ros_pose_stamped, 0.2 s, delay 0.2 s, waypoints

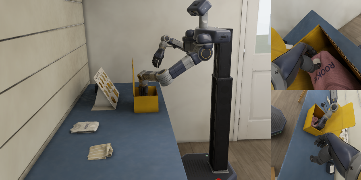R 331 -344 273, 17 -26 -95, 38 91 -18, 45, tips 15 17 124, 21 76 126, 4 77 125, -13 77 121, -27 79 109. L 458 -100 61, -1 1 -100, 0 100 1, 25, tips 15 -27 124, 21 -67 125, 4 -66 125, -13 -67 121, -28 -69 109. Base. Camera 495 1920 728, 2 -96 -29, -100 -1 -4
right_pose: {position: {x: 0.3308, y: -0.3436, z: 0.2725}, orientation: {x: 0.183, y: 0.970, z: -0.112, w: 0.111}}
right_gripper: {position: 0.0449}
right_thumb: {thumb_x: 0.0152, thumb_y: 0.0167, thumb_z: 0.1242}
right_index: {index_x: 0.0213, index_y: 0.0764, index_z: 0.1255}
right_middle: {middle_x: 0.0037, middle_y: 0.0768, middle_z: 0.1251}
right_ring: {ring_x: -0.0127, ring_y: 0.0774, ring_z: 0.1214}
right_little: {little_x: -0.0274, little_y: 0.0792, little_z: 0.1090}
left_pose: {position: {x: 0.4584, y: -0.0995, z: 0.0614}, orientation: {x: -0.001, y: -1.000, z: -0.004, w: 0.003}}
left_gripper: {position: 0.0247}
left_thumb: {thumb_x: 0.0149, thumb_y: -0.0267, thumb_z: 0.1244}
left_index: {index_x: 0.0209, index_y: -0.0665, index_z: 0.1252}
left_middle: {middle_x: 0.0044, middle_y: -0.0665, middle_z: 0.1252}
left_ring: {ring_x: -0.0125, ring_y: -0.0669, ring_z: 0.1214}
left_little: {little_x: -0.0278, little_y: -0.0689, little_z: 0.1091}
base: {forward: 0.0000, left: 0.0000, turn_left: 0.000}

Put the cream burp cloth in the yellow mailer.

right_pose: {position: {x: 0.3307, y: -0.3430, z: 0.2728}, orientation: {x: 0.183, y: 0.970, z: -0.112, w: 0.111}}
right_gripper: {position: 0.0443}
right_thumb: {thumb_x: 0.0154, thumb_y: 0.0172, thumb_z: 0.1242}
right_middle: {middle_x: 0.0037, middle_y: 0.0769, middle_z: 0.1250}
right_ring: {ring_x: -0.0127, ring_y: 0.0769, ring_z: 0.1214}
right_little: {little_x: -0.0274, little_y: 0.0794, little_z: 0.1090}
left_pose: {position: {x: 0.4584, y: -0.0995, z: 0.0914}, orientation: {x: -0.001, y: -1.000, z: -0.004, w: 0.003}}
left_gripper: {position: 0.0323}
left_thumb: {thumb_x: 0.0149, thumb_y: -0.0228, thumb_z: 0.1240}
left_index: {index_x: 0.0208, index_y: -0.0702, index_z: 0.1253}
left_middle: {middle_x: 0.0044, middle_y: -0.0704, middle_z: 0.1252}
left_ring: {ring_x: -0.0127, ring_y: -0.0710, ring_z: 0.1216}
left_little: {little_x: -0.0278, little_y: -0.0726, little_z: 0.1091}
base: {forward: -0.0001, left: -0.0007, turn_left: 0.000}
